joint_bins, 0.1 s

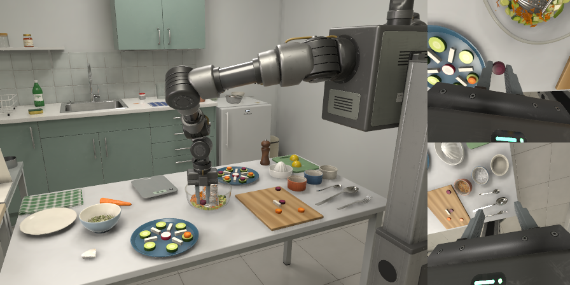R joints 111 35 -117 110 -71 11 -15, 500 -259 372, 0 0 -100, -3 -100 0, 60. L joints 71 62 -116 96 -48 -12 -75, 393 475 100, 0 0 -100, -28 -96 0, 25. Torso joints 895. Base. Camera -655 866 665, 88 -37 -29, -39 -92 -1

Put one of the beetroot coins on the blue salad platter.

128 128 128 128 128 128 128 140 124 130 128 115 134 137 119 50 128 128 128 128
